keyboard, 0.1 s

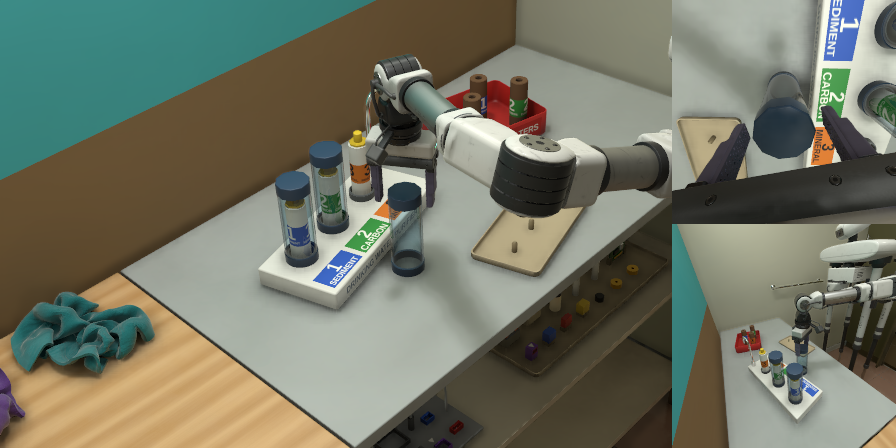R 38 946 1363, 0 100 1, -96 0 30, 78. Base. Camera 1949, -5 59 81, 100 8 0

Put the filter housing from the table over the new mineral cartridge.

> d1 f7
